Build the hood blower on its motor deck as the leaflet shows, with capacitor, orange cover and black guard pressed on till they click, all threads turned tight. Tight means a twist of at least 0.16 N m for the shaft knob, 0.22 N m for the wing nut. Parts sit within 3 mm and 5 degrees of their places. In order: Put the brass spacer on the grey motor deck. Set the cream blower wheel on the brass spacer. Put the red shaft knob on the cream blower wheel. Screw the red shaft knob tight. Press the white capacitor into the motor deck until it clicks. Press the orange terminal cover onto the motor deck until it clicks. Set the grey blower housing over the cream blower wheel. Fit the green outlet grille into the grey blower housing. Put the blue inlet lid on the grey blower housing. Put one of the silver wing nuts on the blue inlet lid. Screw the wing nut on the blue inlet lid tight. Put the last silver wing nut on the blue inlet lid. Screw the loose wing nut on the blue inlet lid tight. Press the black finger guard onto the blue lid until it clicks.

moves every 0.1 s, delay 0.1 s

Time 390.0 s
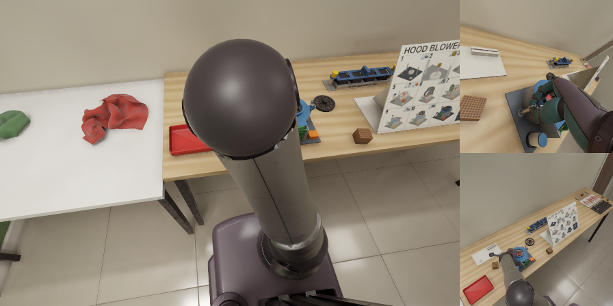C559 R538636379504600503574494567003t515538623i523551623m507560625r490543556l478541551e505534284

R504499502500574499500t500520492i499500500m498487493
R504499500500575500500t500518493
R504500499500576500500m500488494
R504500498500576500500t500519492i500498499m501488494
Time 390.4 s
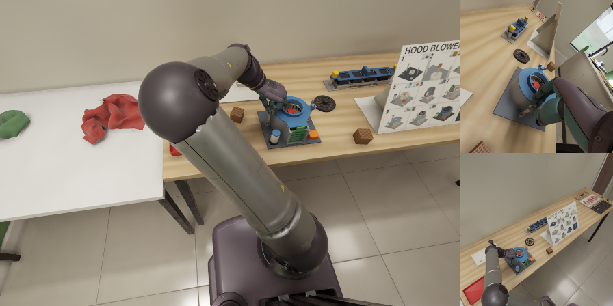C559 R539636379506600500599494491003t515538623i522553623m504559624r490543556l478541551e487549298

R504500497499576500500
R504500497499576501500t500520491i500497499m500486493
R503499496499571501500t500521491
R503499496499561501500
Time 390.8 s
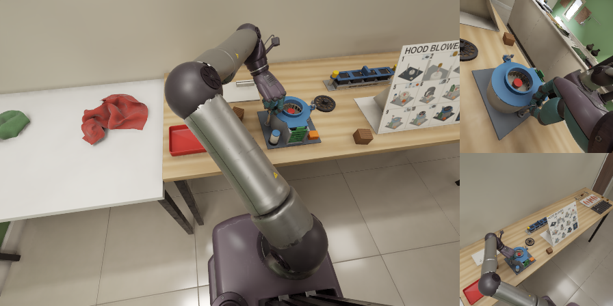C559 R539636378504600496559494419003t516538623i523552623m506560624r490543556l478541551e488564318

R502499496499546501500t500513495i500499499m499491496
R501497497500527501500t500502499i500500499m500498499
R500494497500513501500t500499500i500502500m500502500
R500490498t500497500i500505501m501504500
